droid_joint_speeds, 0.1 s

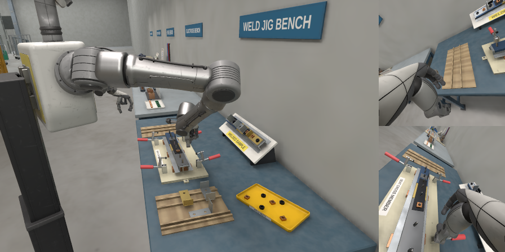R joints 71 55 -112 117 9 -37 86, 544 -109 129, 1 0 -100, 77 63 0, 13, tips 16 30 122, 18 72 124, 7 47 79, -11 43 71. L joints -9 82 -20 122 35 -45 57, 492 500 187, 0 0 -100, -100 -8 0, 50, tips 13 -18 134, 26 -83 136, 7 -84 136, -11 -44 71. Torso joints 915. Base. Camera -136 -964 649, 58 73 -36, 77 -63 -3

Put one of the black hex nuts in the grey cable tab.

[-0.30, 0.26, 0.22, 0.10, -0.06, -0.64, 0.60, 0.87, 0.000, 0.000, 0.000, 0.000, 0.000, 0.000, 0.000, 0.000, 0.000, 0.000, 0.000, 0.000, -0.01, 0.00, 0.01, 0.00, 0.00, 0.00, 0.00, 0.52, 0.000, 0.000, 0.000, 0.000, 0.000, 0.000, 0.000, 0.000, 0.000, 0.000, 0.000, 0.000, -0.001, 0.000, 0.000, 0.00]
